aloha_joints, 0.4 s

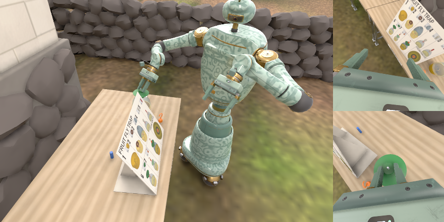R joints 67 48 -66 111 64 -83 -104, 580 -206 984, 65 11 -75, 16 -99 0, 30. L joints 76 63 -48 130 96 -114 -83, 498 289 1139, 68 3 -74, 5 -100 1, 110. Torso joints 337. Base. Camera 1106 699 1631, -50 -61 -62, -80 60 5
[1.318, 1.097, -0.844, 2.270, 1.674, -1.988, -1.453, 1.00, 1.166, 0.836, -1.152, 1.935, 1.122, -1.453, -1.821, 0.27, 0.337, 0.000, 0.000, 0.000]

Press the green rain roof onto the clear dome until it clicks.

[1.317, 1.098, -0.844, 2.271, 1.673, -1.987, -1.453, 1.00, 1.179, 0.834, -1.154, 1.936, 1.155, -1.477, -1.816, 0.23, 0.337, 0.000, 0.000, 0.000]
